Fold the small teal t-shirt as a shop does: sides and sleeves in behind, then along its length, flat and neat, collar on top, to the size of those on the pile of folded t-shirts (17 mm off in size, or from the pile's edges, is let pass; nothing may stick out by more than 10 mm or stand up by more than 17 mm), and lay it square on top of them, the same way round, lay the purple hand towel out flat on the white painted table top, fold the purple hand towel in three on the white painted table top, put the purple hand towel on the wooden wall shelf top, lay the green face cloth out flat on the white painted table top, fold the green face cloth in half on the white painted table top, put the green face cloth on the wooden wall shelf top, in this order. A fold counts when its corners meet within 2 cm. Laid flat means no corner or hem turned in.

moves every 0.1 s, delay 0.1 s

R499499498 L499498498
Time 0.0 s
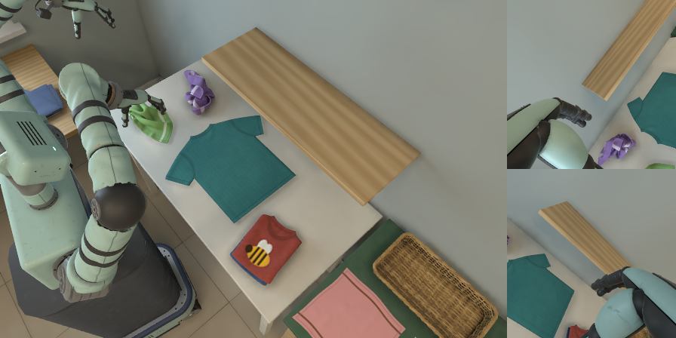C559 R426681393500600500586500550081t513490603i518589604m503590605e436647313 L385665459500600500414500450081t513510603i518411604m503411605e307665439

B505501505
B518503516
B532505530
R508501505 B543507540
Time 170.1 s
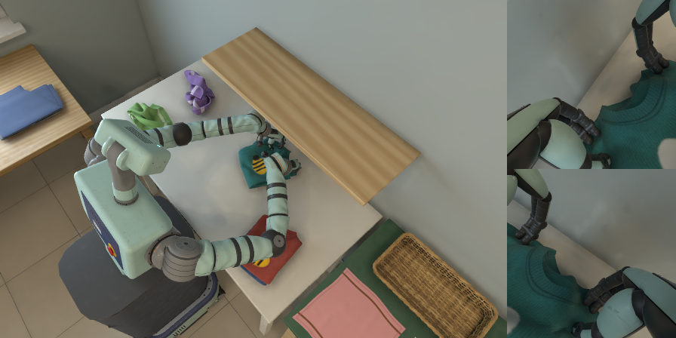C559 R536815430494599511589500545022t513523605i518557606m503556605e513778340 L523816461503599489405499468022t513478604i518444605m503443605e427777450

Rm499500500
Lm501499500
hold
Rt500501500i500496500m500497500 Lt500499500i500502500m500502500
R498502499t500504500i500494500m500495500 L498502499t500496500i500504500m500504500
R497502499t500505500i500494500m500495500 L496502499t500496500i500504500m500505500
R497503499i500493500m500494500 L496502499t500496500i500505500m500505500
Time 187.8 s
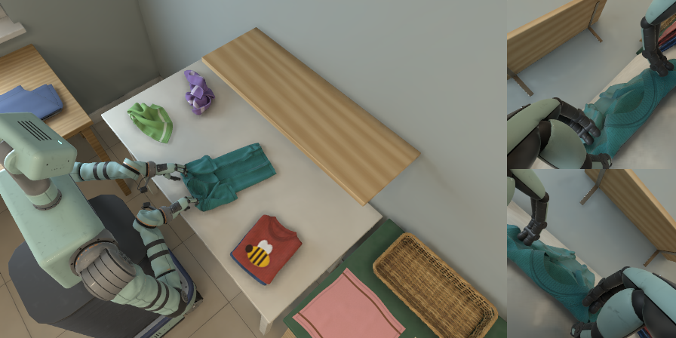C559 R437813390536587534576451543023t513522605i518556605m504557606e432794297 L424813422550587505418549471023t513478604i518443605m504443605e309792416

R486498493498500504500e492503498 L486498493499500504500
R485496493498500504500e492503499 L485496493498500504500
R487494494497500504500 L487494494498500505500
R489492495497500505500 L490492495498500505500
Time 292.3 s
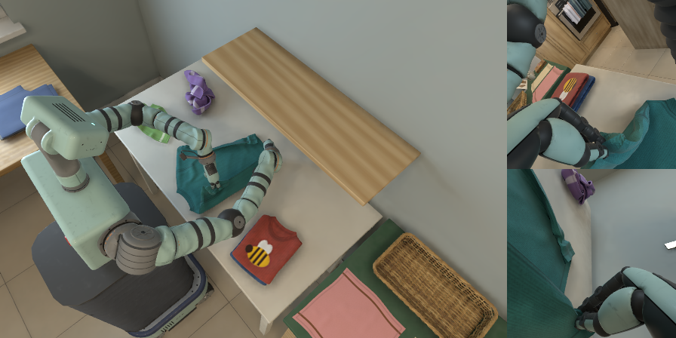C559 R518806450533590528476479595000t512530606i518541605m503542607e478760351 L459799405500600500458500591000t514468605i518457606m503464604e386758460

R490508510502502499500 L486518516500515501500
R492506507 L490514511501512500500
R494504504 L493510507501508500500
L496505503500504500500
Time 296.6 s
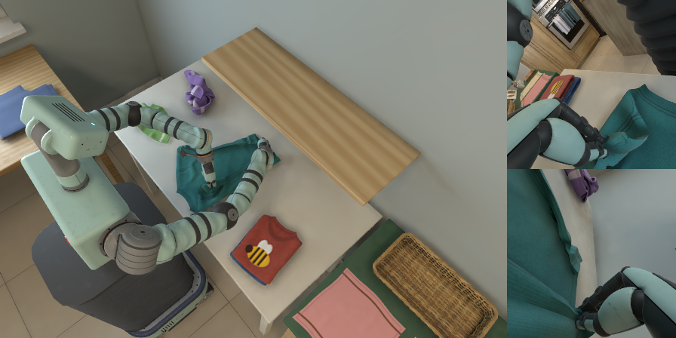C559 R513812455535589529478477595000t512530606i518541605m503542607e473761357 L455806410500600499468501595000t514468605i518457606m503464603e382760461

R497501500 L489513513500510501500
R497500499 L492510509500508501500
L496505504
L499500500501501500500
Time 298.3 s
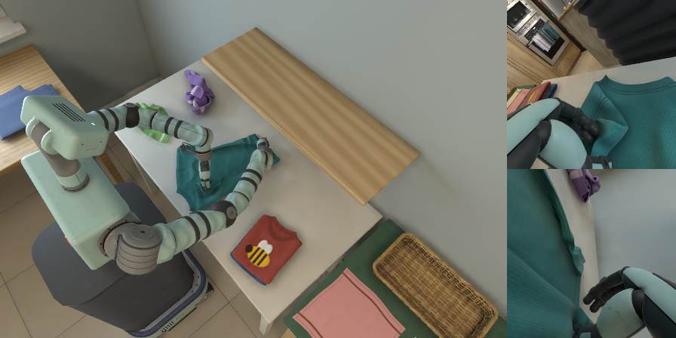C559 R513814456535589529478477595027t513519604i517559605m503559605e473761358 L450813416500600500482500598028t512481605i517441605m504441605e380762461

R498495499 L498499505
R496491499 L497498512
R495487498 L494497519
R495484496499499501500 L492496524500498500500
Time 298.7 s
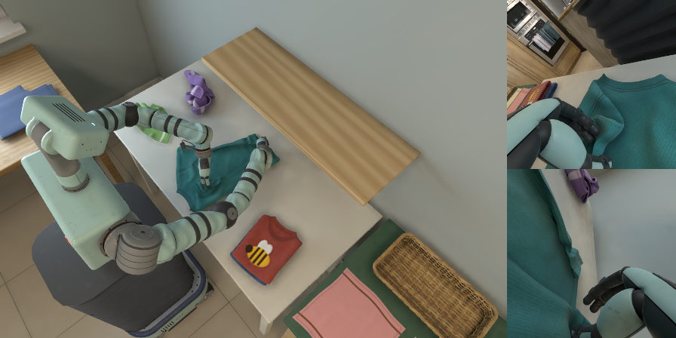C559 R512811456535589529478477595027t513519604i517559605m503559605e474761356 L449813421500600500482500598027t513480605i517441605m504441605e378761462

R494481494498499502500 L492492524500495499500
R493478492498500503500 L492488521500494500500
R492477488498500503500 L493483516500493500500
R492477484498500503500 L495480512500492500500
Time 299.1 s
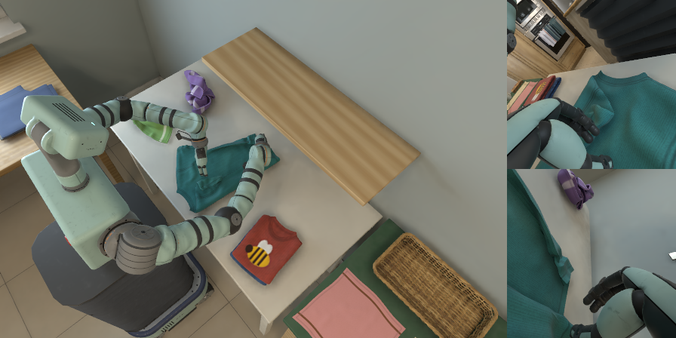C559 R509802452532591527479480596027t513519604i517559605m503559605e478761350 L446808431500600500473501596027t513480605i517441605m504441605e371758468

R494481485498500503500 L497481506500493500500
R495485488 L498484502500495500500
R497491493499500502500 L499490501
hold
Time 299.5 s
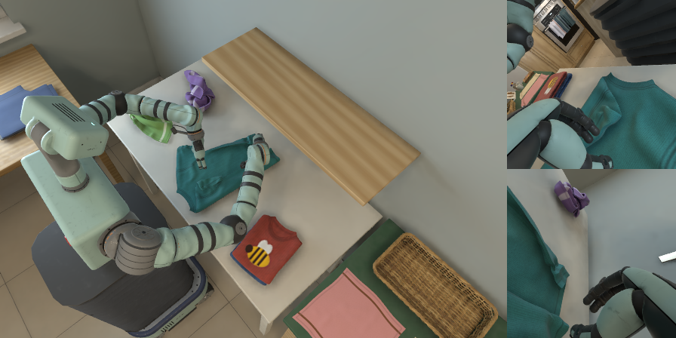C559 R507797447529593525479481596027t513519604i517559605m503559605e481761345 L445802433500600500466500594027t513480605i517441605m504441605e368755470

hold
hold
R498497492499499500500 L499496506500496500500
R496496483498498501500 L498494514500492500500
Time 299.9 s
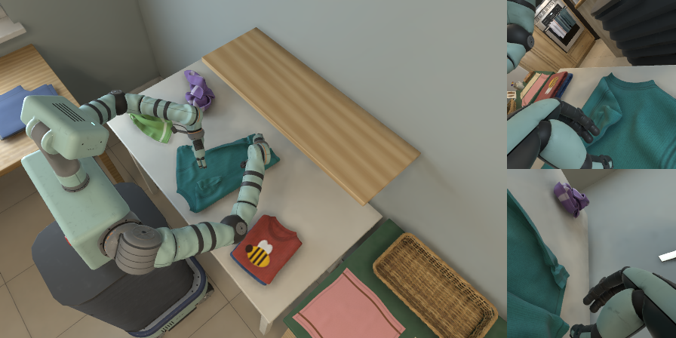C559 R507796446528593524479482596027t513519604i517559605m503559605e482761344 L445801434500600499463501593027t513480605i517441605m504441605e368755471

R494495476497497503500e509498480 L498492522499489499500
R494494470496497503500 L499490528499486499500
R492495468496496504500 L500490531499484499500
R490496468495496504500 L502492531499483499500
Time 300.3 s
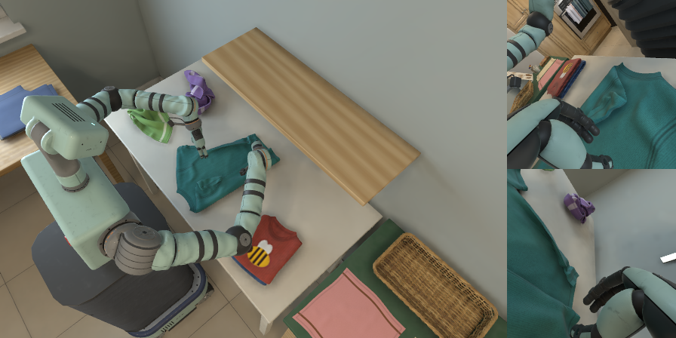C559 R505795434523595520475486596027t513519604i517559605m503559605e486761333 L445798446502600498445503584027t513480605i517441605m504441605e361752474

R489497469495496504500 L505493529499482499500
R487497471495496505500 L507494527499482499500
R484498474495496505500 L510494524499483498500
R482499476495496504500 L512496521499483498500
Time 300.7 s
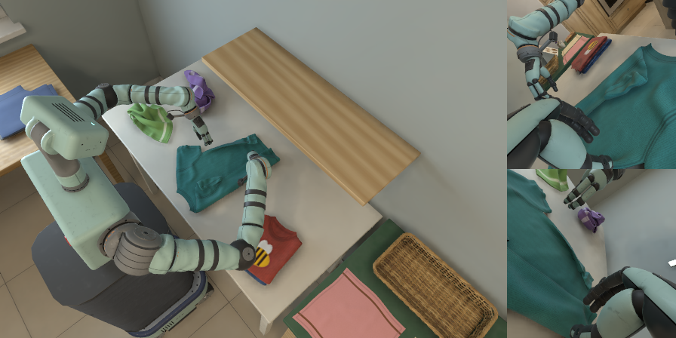C559 R499794422517598514470491595027t513519604i517559605m503559605e488760322 L448796458504600497425505566027t513480605i517441605m504441605e358751475

R481499479495495504500 L515498518499482498500
R479500481496495504500 L518498516500482498500
R477502483496495504500 L520499514500483498500
R476503484496494504500 L521501513500483498500
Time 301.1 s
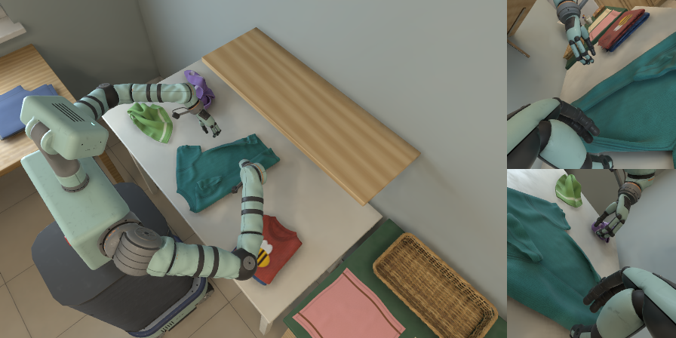C559 R490795413511599509464495593027t513519604i517559605m503559605e489759316 L456796466507600496410508543027t513480605i517441605m504441605e361751474

R476505484497494504500 L522502512500482498500
R475507485497495504500 L524503511500482497500
R473509487496495503500 L525504510501482497500
R472510489496494503500 L527505508501483498500
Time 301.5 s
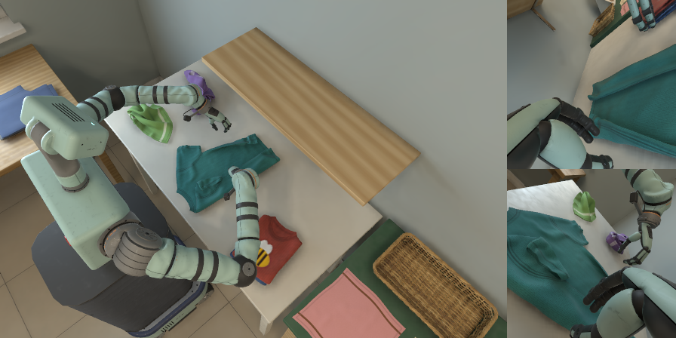C559 R479799407506600505457498590027t513519604i517559605m503559605e488760312 L467798472511599498402511517027t513480605i517441605m504441605e367752472

R472510491497494503500 L528506506500483498500
R473510493497495503500 L528507504500484498500
R477508495498497503500 L523505501501487498500
R483505497498498502500 L517504499501491499500
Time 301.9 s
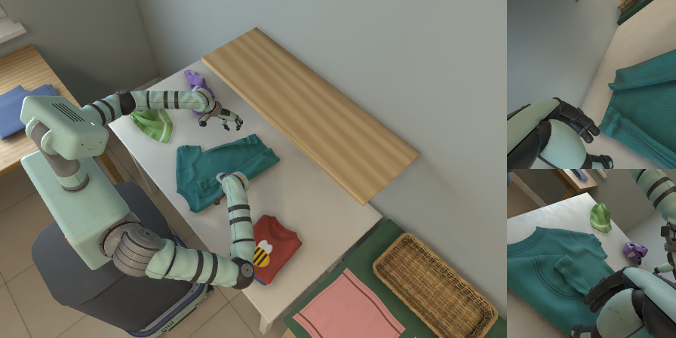C559 R467803403501600501451500587027t513519604i517559605m503559605e486763311 L479801475513599500401513495027t513480605i517441605m504441605e377754468

R490502498499498501500e496506503 L509501499501495499500
hold
hold
hold
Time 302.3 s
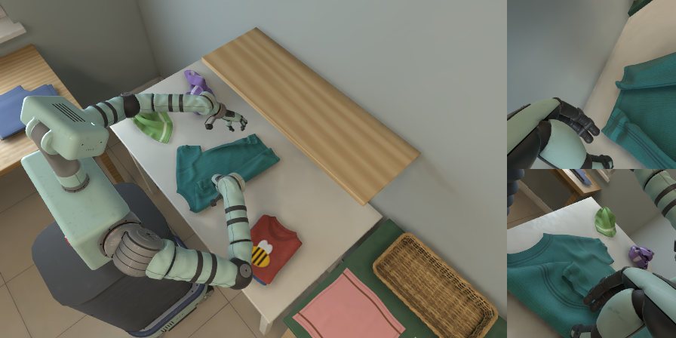C559 R465804403500600500449500586027t513519604i517559605m503559605e485765312 L481802475514599501401514490027t513480605i517441605m504441605e379754466

L499499499
hold
R500499500
R500499501
hold
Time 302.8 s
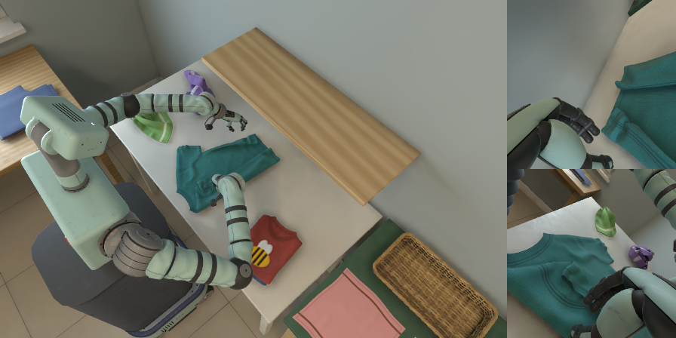C559 R465804403500600500449500586027t513519604i517559605m503559605e485765312 L481802475514599502401514490027t513480605i517441605m504441605e379754466

hold
hold
R495497503500501500500t500502500i500499500m500499500 L500498498501503500500t500502500i500498501m500498501
R490496508500503500500t501507499i500496499m500497499 L500499496503507500500
